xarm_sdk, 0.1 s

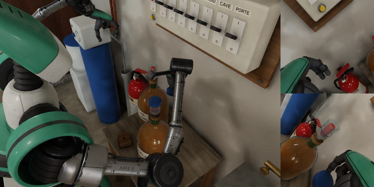R 575 -62 339, 11 -5 -99, 41 91 0, 27, tips 15 18 124, 15 75 125, 6 45 63, -10 42 56, -22 42 51. L 450 267 489, -1 0 -100, -100 -1 1, 60, tips 15 -9 124, 24 -84 125, 6 -85 125, -10 -40 66, -21 -39 59. Base. Camera 125 -577 935, 36 65 -67, 85 -53 -5
right.set_servo_cartesian([575.3, -62.4, 338.9, 180.0, 6.9, 155.7])
right.set_gripper_position(235)
right.move_thumb(15.5, 18.4, 124.1)
right.move_index(15.3, 75.3, 125.0)
right.move_middle(6.1, 44.5, 62.9)
right.move_ring(-10.1, 42.1, 56.2)
right.move_little(-21.6, 41.5, 51.4)
left.set_servo_cartesian([449.7, 267.3, 488.6, 179.7, 0.1, -89.6])
left.set_gripper_position(534)
left.move_thumb(14.9, -9.2, 124.2)
left.move_index(24.1, -84.3, 125.1)
left.move_middle(6.0, -84.9, 125.4)
left.move_ring(-10.1, -40.4, 66.0)
left.move_little(-21.4, -39.0, 59.3)
base.move(0.0, 0.0, 0.0)

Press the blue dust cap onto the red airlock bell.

right.set_servo_cartesian([551.1, -44.0, 372.5, 180.0, 6.9, 146.2])
right.set_gripper_position(99)
right.move_thumb(17.4, 44.7, 117.1)
right.move_index(18.6, 47.6, 117.1)
right.move_middle(6.1, 44.6, 62.8)
right.move_ring(-10.2, 42.3, 55.8)
right.move_little(-21.2, 41.5, 51.4)
left.set_servo_cartesian([449.7, 267.2, 488.6, 179.7, 0.1, -89.6])
left.set_gripper_position(536)
left.move_thumb(14.9, -9.5, 124.2)
left.move_index(24.0, -83.7, 125.1)
left.move_middle(6.1, -84.8, 125.0)
left.move_ring(-10.1, -40.4, 66.1)
left.move_little(-20.6, -39.4, 58.9)
base.move(0.1, -0.1, 0.0)
